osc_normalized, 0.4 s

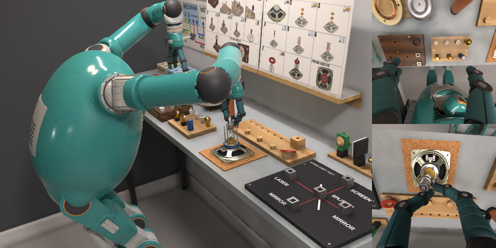R 412 -268 932, 0 0 -100, -19 98 0, 18, tips 0 -8 145, 12 6 145, -12 49 146. L 361 90 1043, -1 0 -100, 0 -100 0, 126, tips 0 75 145, 12 -74 147, -12 -74 147. Base. Camera -201 -1517 1527, 31 87 -39, 92 -37 -10

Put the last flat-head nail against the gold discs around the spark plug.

[-0.009, -0.010, -0.032, 0.000, 0.000, 0.000, 0.74, 0.000, 0.000, 0.000, 0.000, 0.000, 0.000, 0.000, 0.000, 0.000, 0.000, 0.000, 0.000, 0.000, 0.000, 0.000, -1.00, 0.000, 0.000, 0.000, 0.000, 0.000, 0.000, 0.000, 0.000, 0.000, 0.000, 0.000, 0.000]
